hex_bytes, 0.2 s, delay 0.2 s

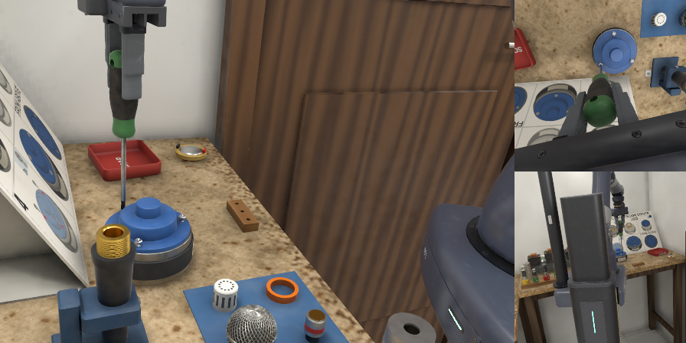R -134 170 566, 0 100 0, 58 0 -81, 32. Camera 392, 5 42 90, 99 -11 0

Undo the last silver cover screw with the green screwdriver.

7FE7FB8008018052A5C96
